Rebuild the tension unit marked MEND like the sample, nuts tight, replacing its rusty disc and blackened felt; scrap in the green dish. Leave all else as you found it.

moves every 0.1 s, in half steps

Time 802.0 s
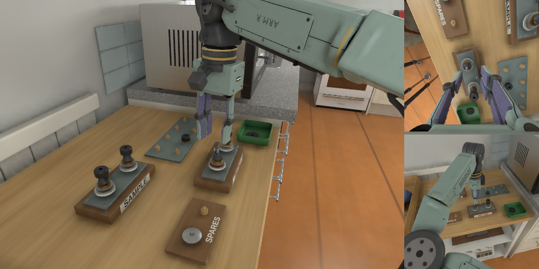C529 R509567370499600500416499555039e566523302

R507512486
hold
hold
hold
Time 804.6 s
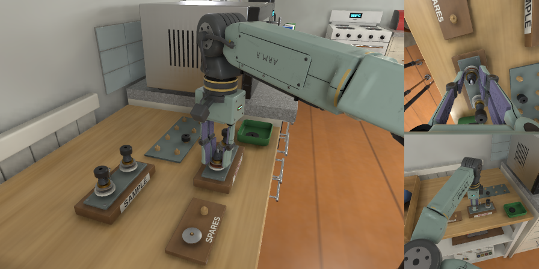C529 R510579368500600500416500555030e566529298

R500456500
R500446500
R500444500
R499446502
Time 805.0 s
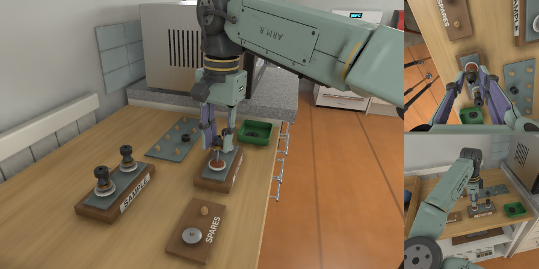C529 R510568368500600500416500555030e567524300

R490458511
R476470526
R455490545
R439506559
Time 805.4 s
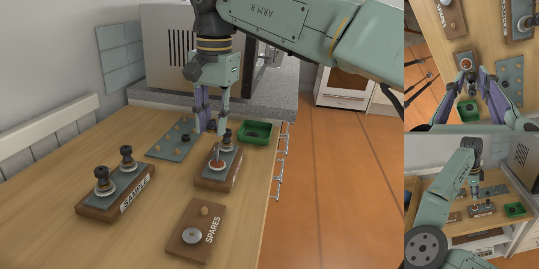C529 R505562373501600500416501555030e563521307

R429520570
R428532572
R434542565
R444550555
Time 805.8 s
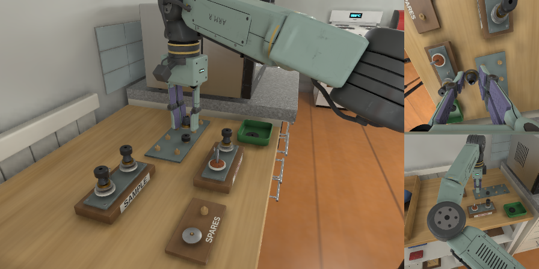C529 R491567387501600500416501555030e552524323

R462548535
R479542519
R492524507501500503500
hold
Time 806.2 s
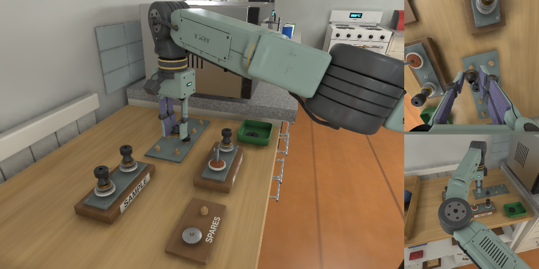C529 R485576392500600500416501555030e549528329

hold
hold
hold
R501518498
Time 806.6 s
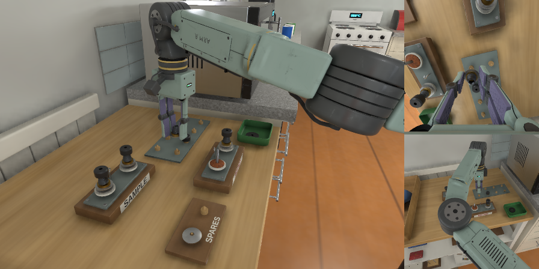C529 R485576392500600500416500555030e549528329

R501536498e496524491
R500546500
R499542502
R500530500
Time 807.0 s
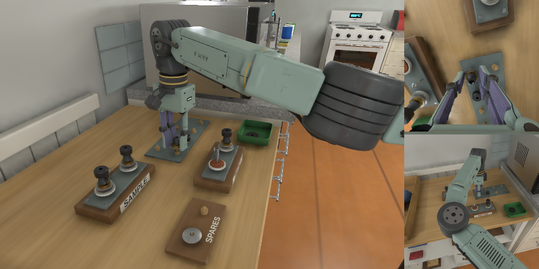C529 R485584392500600500416500555030e548533327

R500516500
R500510500
R500508500
hold
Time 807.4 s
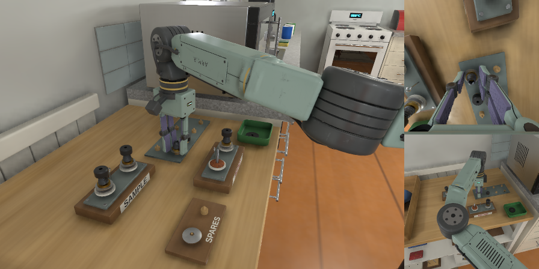C529 R485587392500600500416500555030e548534327

hold
hold
R500500500500500500510
hold
hold
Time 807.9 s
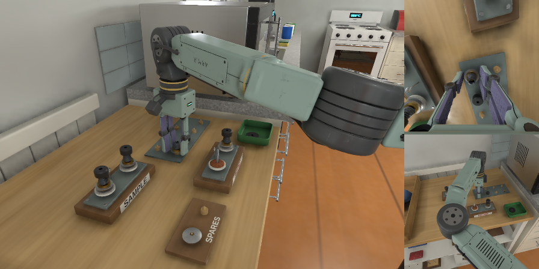C529 R485587392500600500416500555034e548534326

hold
R500492500
R500474500
R500456500
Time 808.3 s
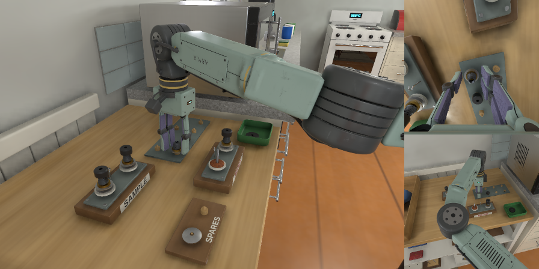C529 R485585391500600500416500555040e548533327

R502444501
R509438491500500500493
R526434475
R546442454
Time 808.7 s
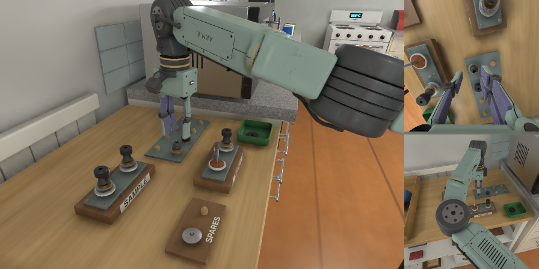C529 R488572389500600500416500555035e550527326

R564454436
R576470424
R583484419
R571502430
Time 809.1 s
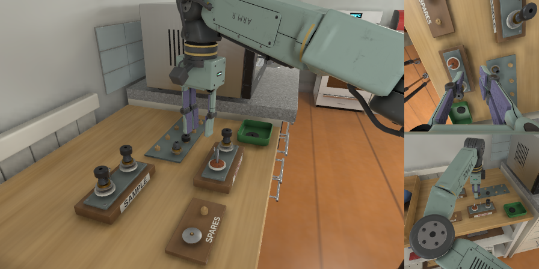C529 R502565375499600500416499555033e561522309

R553516448
R530520470e521516463
R513514488
hold
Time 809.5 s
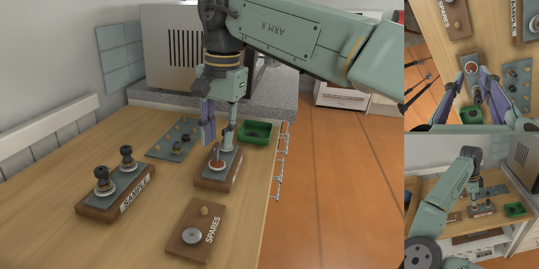C529 R510568368499600500416499555033e567524300

R500500500
hold
hold
R500522500
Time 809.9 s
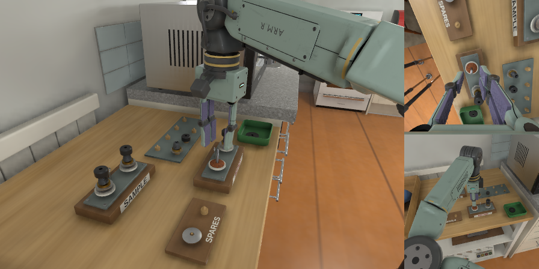C529 R510568368500600500416500555033e566524300

R502546501
R502558501
R500552500
R500534500
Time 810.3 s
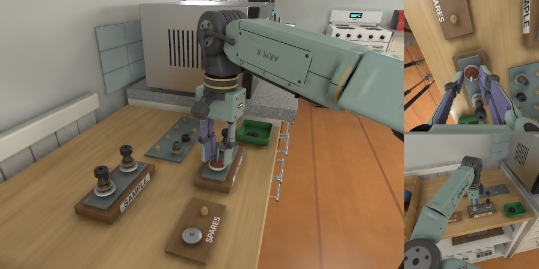C529 R510579368500600500416500555033e566528298

R500518500
R500506500
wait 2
R500502500500500500493
hold
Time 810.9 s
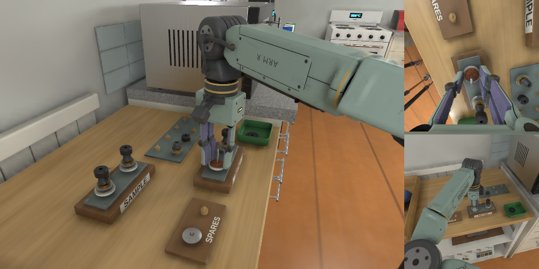C529 R510580368500600500416500555033e566529298

R500502500500500500493
hold
hold
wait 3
R498498499
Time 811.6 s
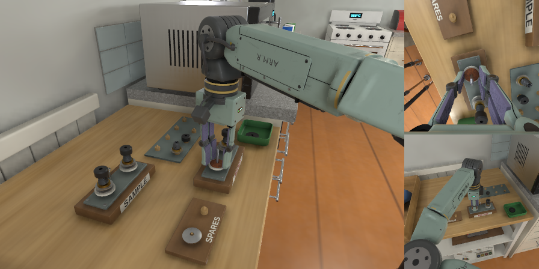C529 R510580368500600500416500555030e566529298

R498494499
R500486500
R500478500
R500472500
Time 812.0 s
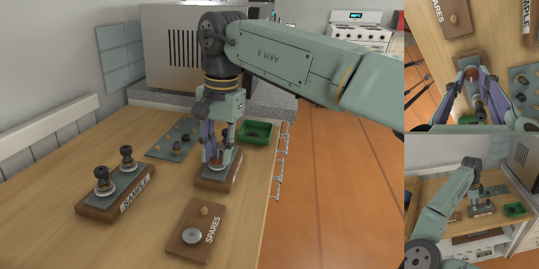C529 R510577368500600500416500555030e566528298

R500470500
R500472500
R500478500
R500488500
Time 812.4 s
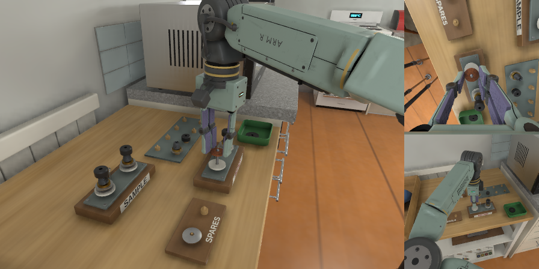C529 R510572368500600500416500555030e566525299

hold
hold
hold
R500482500
R501464503500502500500
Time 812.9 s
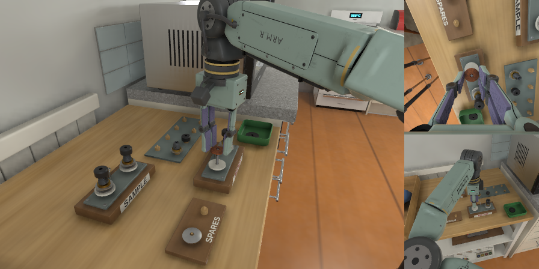C529 R510570368500600500416500555030e567525299

R512458517500514500500
R525470535500526500500
R541482561500534500500
R555490579500536500500e479498530
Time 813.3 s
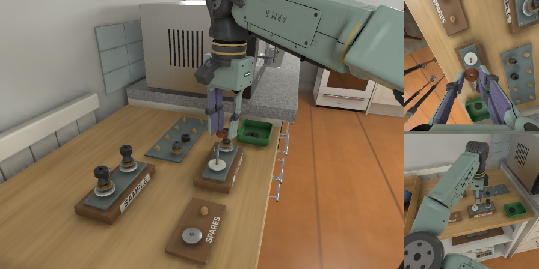C529 R514564375500600500425500567030e565522303

R562498587500536500500e473500536
R561504584501534498500e471502539
R560508586501534498500
R562512587501536498500
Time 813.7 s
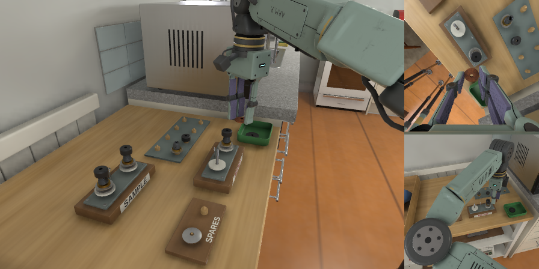C529 R526564392500600500444500583030e560521310

R562516587500536500500
R560520586500536500500
R558526585500534500500
R553532578501534498500
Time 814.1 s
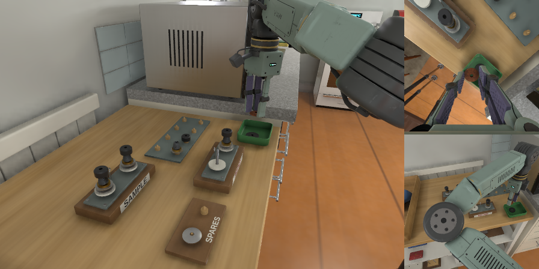C529 R539568410500600499467501594030e554521323

R539534555503534499500
R524532532503532499500e480528526
R511520514503520499500
R504510506500508500500
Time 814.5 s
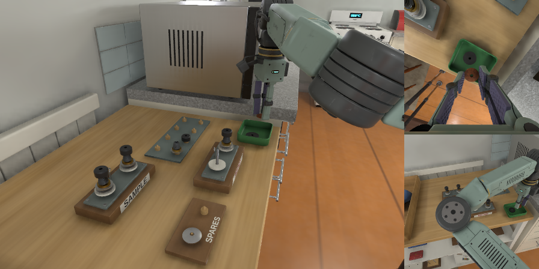C529 R545574418500600500487500599030e549525329

R500500500500502500500
hold
hold
R500514500
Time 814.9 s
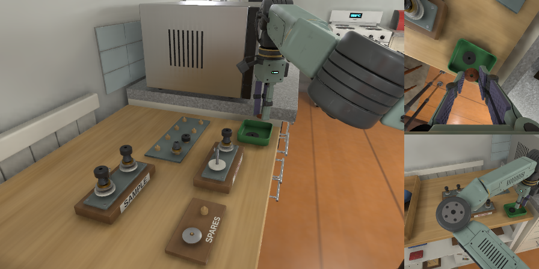C529 R545574418500600500488500599030e549525329

R500530500
R500546500
R498552499
R500544500
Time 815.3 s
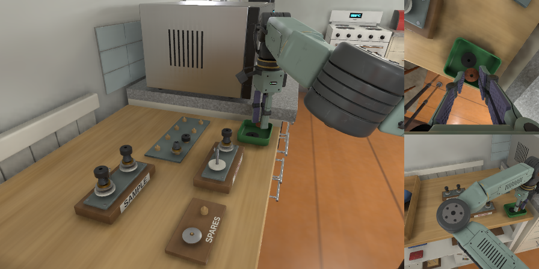C529 R545582419500600500488500599030e548529329

R500534500
R500522500
R500512500
hold
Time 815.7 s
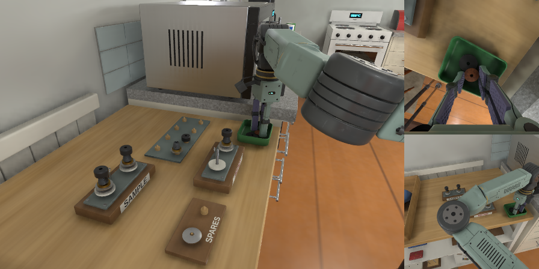C529 R545588419500600500488500599030e548531328

hold
hold
R500500500500500500510
hold
hold
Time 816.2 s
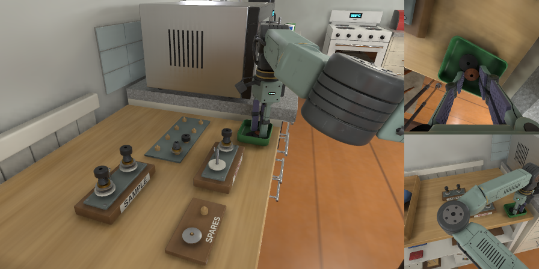C529 R545588419500600500488500599034e548531328

hold
hold
hold
R500484500
R500456500
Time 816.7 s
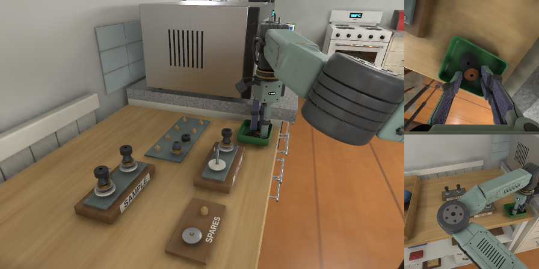C529 R545588419500600500488500599040e548531328

R496436494500494500500
R491432482500486500500
R480442463500480500500
R470448440500478500500e524486452
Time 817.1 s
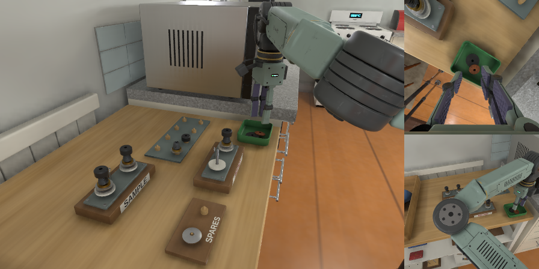C529 R543574415500600500480500598040e551524325

R460460419500478500500
R452470409500478500500
R450478403498478499500
R451484402498478499500
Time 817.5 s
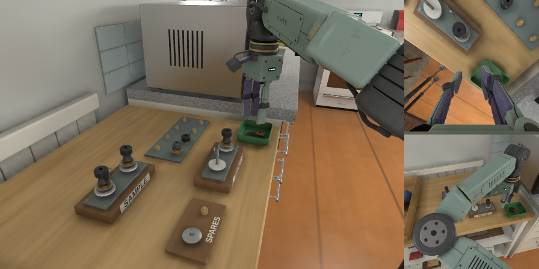C529 R534567397500600501465499594040e558524312

R450488399498478499500
R448492398500478500500e538512443
R449498401499478502500e535516448
R448502398499478502500
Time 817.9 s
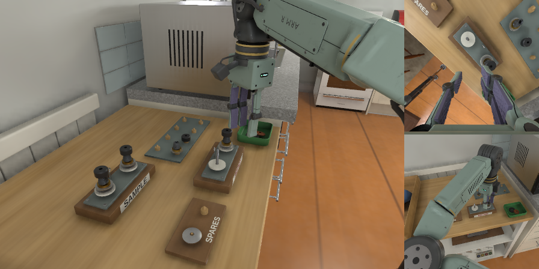C529 R524565377500600501451499587040e566526299

R448504398498478499500
R449506401498478499500
R447510400497478501500
R449514401499478502500
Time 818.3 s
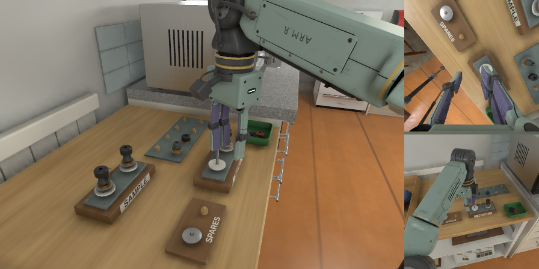C529 R513567355500600500438500578040e573528292

R451518402499478502500e531490478
R451522402500478500500e527488482
R451526406497478501500
R454536412499478502500
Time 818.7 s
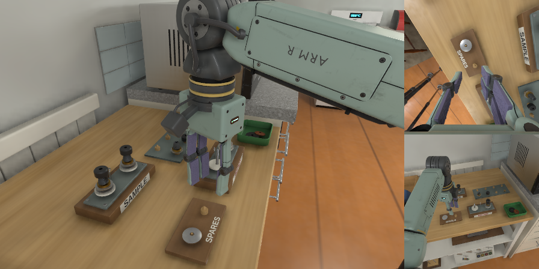C529 R503571335501600501426500567040e577528288

R462542428499478502500
R476542454499478502500
R488530479499482502500
R496516494
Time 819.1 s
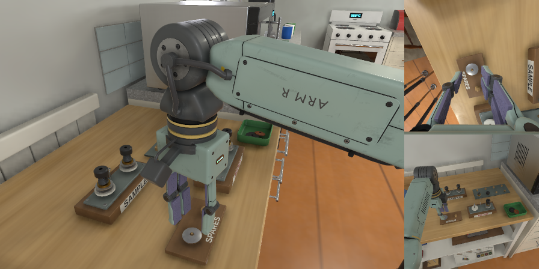C529 R497579324500600500417500555040e578532286

hold
hold
hold
R500500500
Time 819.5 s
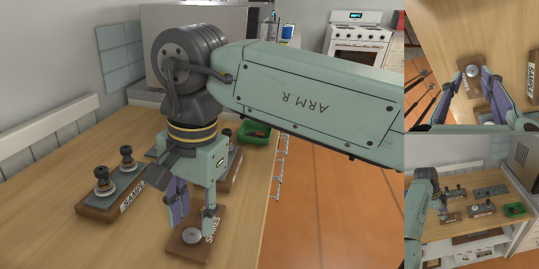C529 R497579324500600500416500555040e578532286

R500506500
R497518501
R497528501
R499532502
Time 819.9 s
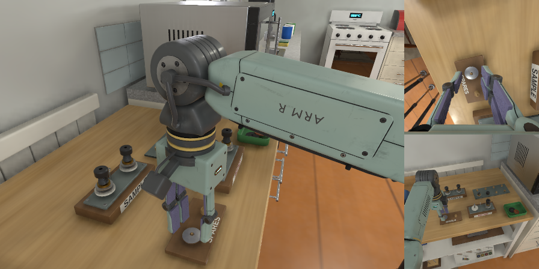C529 R497582324500600500416500555040e578534285

R500524500
R500514500
R500506500
hold
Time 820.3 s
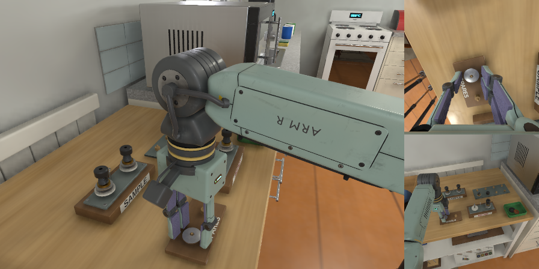C529 R497586325500600500416500555040e578535285

hold
R500500500498500499484
hold
hold
hold
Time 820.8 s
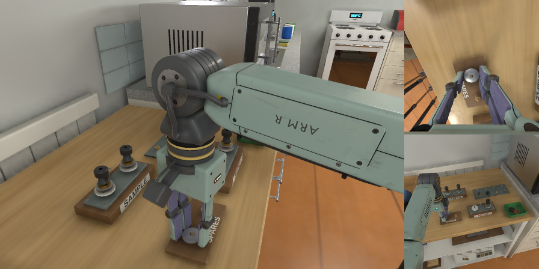C529 R497586325500600499416500555032e578535285

hold
hold
hold
hold
R500472500
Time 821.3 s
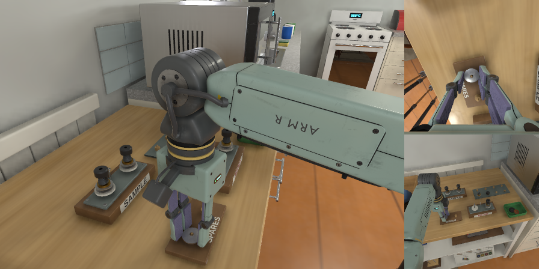C529 R497586325500600499416500555030e578535285

R501444503
R507428521
R515434546
R521446575
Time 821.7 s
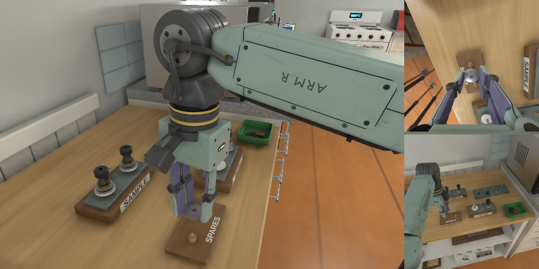C529 R498574329500600500416500555030e577529288

R529456595501500498500
R532466610
R532476610
R531484612e470486537
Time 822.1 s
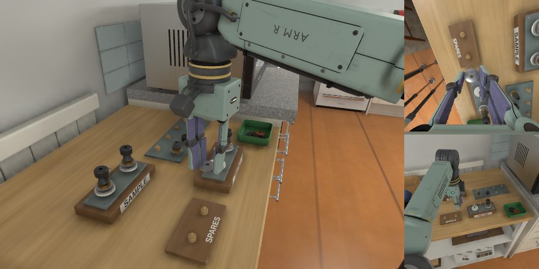C529 R504567349500600499416500555030e573523294

R531494607e469494536
R524508581
R517518555
R509514527
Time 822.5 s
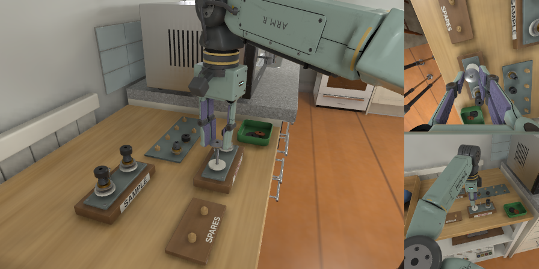C529 R509567367500600499416500555030e568522300

R503506508
hold
hold
hold
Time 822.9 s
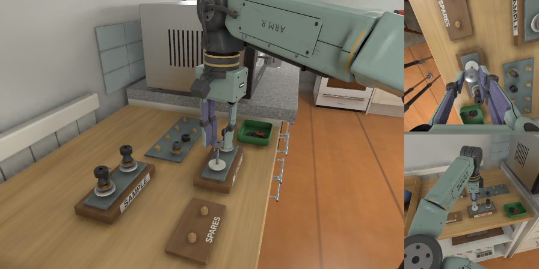C529 R510568368500600500416500555030e567522300

R500508500
R500516500
R500520500
R500520500
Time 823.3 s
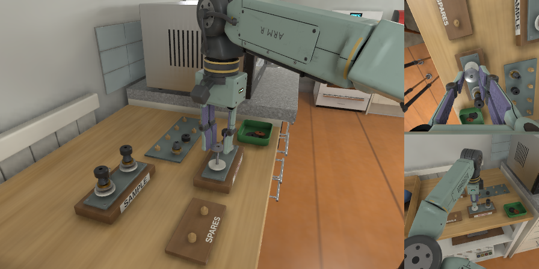C529 R510571368500600500416500555030e567523300

R500528500
R498534499
R498524499
R500508500
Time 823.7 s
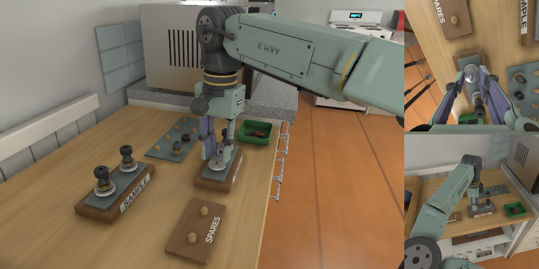C529 R510576368500600500416500555030e567525299

hold
hold
R500512500
R500524500
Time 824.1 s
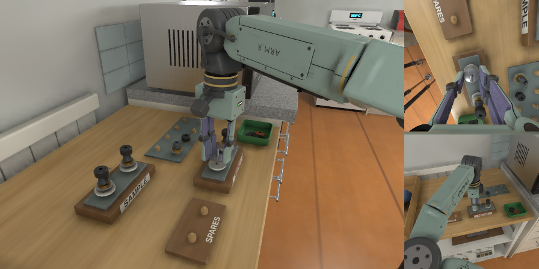C529 R510578368500600500416500555030e567526299

R500522500
R500512500
hold
hold
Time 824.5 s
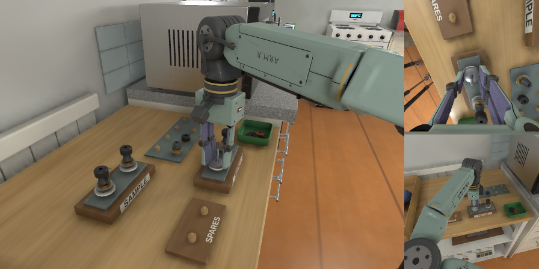C529 R510580368500600500416500555030e566527299

R500502500500500500510
hold
hold
hold
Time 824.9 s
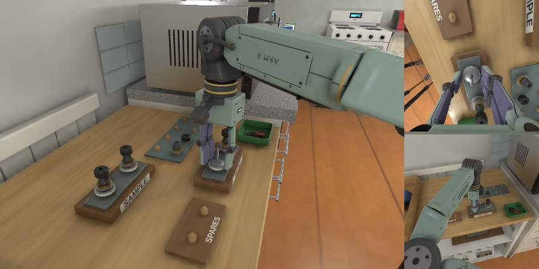C529 R510580368500600500416500555040e566527298

R500488500
R500466500
R500446500
R500434500
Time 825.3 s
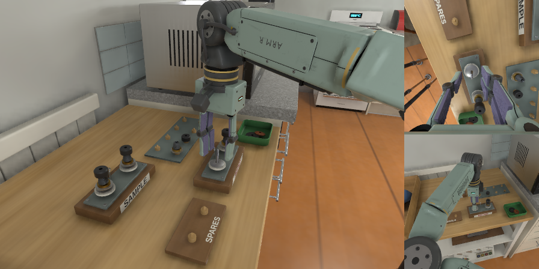C529 R510573368500600500416500555040e567524299

R495440506
R482454518
R464478536
R446494554
